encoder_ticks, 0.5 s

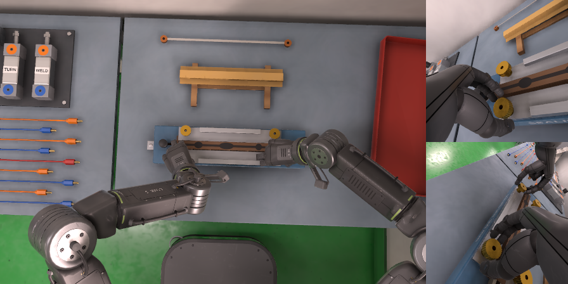R joints 110 45 -120 99 133 -50 -59, 488 -127 69, 0 -2 -100, -3 100 -2, 35, tips 13 16 105, 20 63 105, 5 63 106, -9 34 55, -18 33 50. L joints 128 19 -135 119 75 -66 125, 488 105 71, -1 0 -100, -89 -45 1, 35, tips 13 -16 105, 20 -64 105, 6 -63 105, -8 -34 55, -18 -32 50. Torso joints 601. Base. Camera 403 25 1240, 11 1 -99, 3 -100 0
3302,2561,686,3180,3561,1481,1381,35,13,16,105,20,63,105,5,63,106,-9,34,55,-18,33,50,3506,2265,514,3404,2897,1297,3471,35,13,-16,105,20,-64,105,6,-63,105,-8,-34,55,-18,-32,50,601,0,0,2048

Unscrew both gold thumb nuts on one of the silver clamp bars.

3550,2491,395,3414,2932,1797,2556,35,12,16,105,20,63,105,5,63,106,-9,34,55,-18,33,49,3404,2535,606,3445,2760,1537,2823,35,13,-15,105,20,-63,105,6,-63,105,-8,-34,56,-18,-32,50,601,0,0,2048
